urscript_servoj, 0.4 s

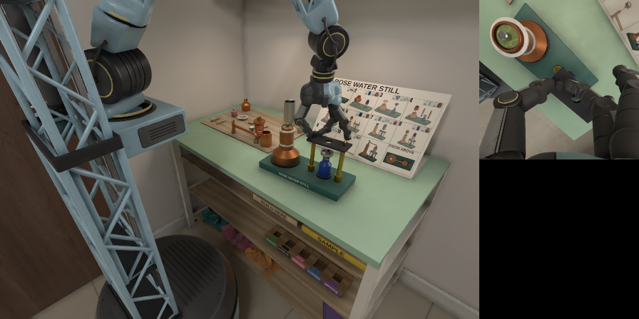R joints 65 30 23 120 -3 29 8, 489 -368 937, 15 9 -98, 65 -76 3, 12, tips 0 -19 175, 30 95 176, 0 17 177, -30 95 177. Torso joints 520. Base. Camera -203 -708 1285, 60 61 -52, 69 -73 -5
servoj([1.1289, 0.5270, 0.4045, 2.0968, -0.0608, 0.5125, 0.1376])
rq_move(235)
set_thumb([0.000, -0.019, 0.175])
set_index([0.030, 0.095, 0.176])
set_middle([0.000, 0.017, 0.177])
set_ring([-0.030, 0.095, 0.177])
set_torso([0.520])
set_base([0.000, 0.000, 0.0000])

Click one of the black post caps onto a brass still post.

servoj([1.1341, 0.5164, 0.4090, 2.1005, -0.0548, 0.5132, 0.1329])
rq_move(255)
set_thumb([0.000, -0.009, 0.171])
set_middle([0.000, 0.000, 0.171])
set_ring([-0.030, 0.094, 0.177])
